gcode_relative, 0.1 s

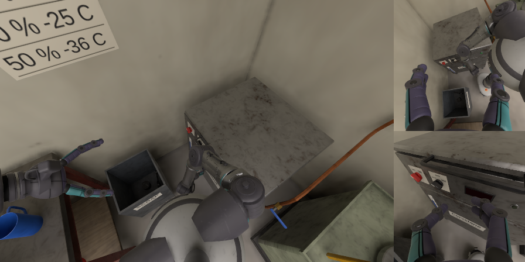R 264 -198 900, 43 -78 -45, -87 -50 3, 32, tips 0 -22 96, 8 21 96, -8 21 97. L 214 66 1450, 8 -73 -67, -93 19 -31, 83, tips 0 50 96, 8 -49 97, -8 -49 97. Camera 38 -36 1737, 44 -28 -85, -54 -84 0

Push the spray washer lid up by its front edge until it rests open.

T1 G91 G1 X-9.9 Y-12.4 Z-7.8 A-0.4 B-0.5 C-1.5 S32.2
